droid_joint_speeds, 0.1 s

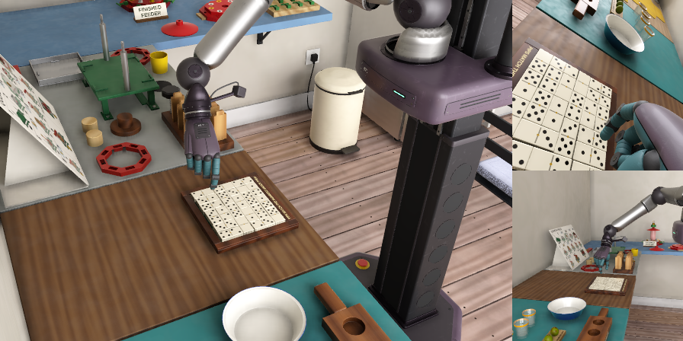R joints 65 87 56 86 -38 45 -89, 497 -115 65, 1 -1 -100, 22 98 -1, 40, tips 14 9 116, 15 87 118, 7 43 71, -10 41 61, -22 40 55. Torso joints 817. Base. Camera 910 896 869, -38 -72 -58, -89 45 3

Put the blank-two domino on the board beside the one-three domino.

[0.30, -0.95, -0.26, 1.11, 0.22, -1.28, 1.19, 0.57, 0.000, 0.000, 0.000, -0.001, -0.011, 0.005, 0.000, 0.000, 0.000, 0.000, 0.007, 0.015, 0.000, 0.000, 0.000, 0.000, 0.000, 0.000, 0.00]
